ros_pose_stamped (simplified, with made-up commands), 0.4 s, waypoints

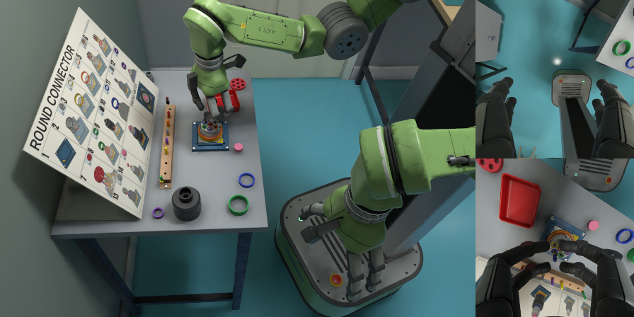R 457 -245 82, 0 0 -100, -16 99 0, 12, tips 18 -14 131, 18 14 131, -18 14 131, -18 -14 131. L 403 201 176, 0 0 -100, 0 -100 0, 126, tips 18 74 147, 18 -74 147, -18 -74 147, -18 74 147. Base. Camera 667 343 749, -26 -52 -81, -92 40 4
right_pose: {position: {x: 0.4572, y: -0.2445, z: 0.0821}, orientation: {x: -0.081, y: 0.997, z: 0.000, w: 0.001}}
right_gripper: {position: 0.0118}
right_thumb: {thumb_x: 0.0184, thumb_y: -0.0139, thumb_z: 0.1309}
right_index: {index_x: 0.0184, index_y: 0.0139, index_z: 0.1306}
right_middle: {middle_x: -0.0184, middle_y: 0.0142, middle_z: 0.1305}
right_ring: {ring_x: -0.0184, ring_y: -0.0140, ring_z: 0.1305}
left_pose: {position: {x: 0.4035, y: 0.2010, z: 0.1762}, orientation: {x: 1.000, y: 0.000, z: -0.001, w: 0.000}}
left_gripper: {position: 0.1261}
left_thumb: {thumb_x: 0.0184, thumb_y: 0.0740, thumb_z: 0.1466}
left_index: {index_x: 0.0184, index_y: -0.0741, index_z: 0.1465}
left_middle: {middle_x: -0.0184, middle_y: -0.0741, middle_z: 0.1465}
left_ring: {ring_x: -0.0184, ring_y: 0.0741, ring_z: 0.1465}
base: {forward: 0.0000, left: 0.0000, turn_left: 0.000}

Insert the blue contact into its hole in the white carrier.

right_pose: {position: {x: 0.4579, y: -0.2435, z: 0.0867}, orientation: {x: -0.081, y: 0.997, z: 0.001, w: 0.000}}
right_gripper: {position: 0.0073}
right_thumb: {thumb_x: 0.0184, thumb_y: -0.0093, thumb_z: 0.1307}
right_index: {index_x: 0.0184, index_y: 0.0096, index_z: 0.1307}
right_middle: {middle_x: -0.0184, middle_y: 0.0098, middle_z: 0.1305}
right_ring: {ring_x: -0.0184, ring_y: -0.0097, ring_z: 0.1305}
left_pose: {position: {x: 0.4036, y: 0.2010, z: 0.1761}, orientation: {x: 1.000, y: 0.000, z: 0.000, w: 0.000}}
base: {forward: 0.0001, left: 0.0001, turn_left: 0.000}
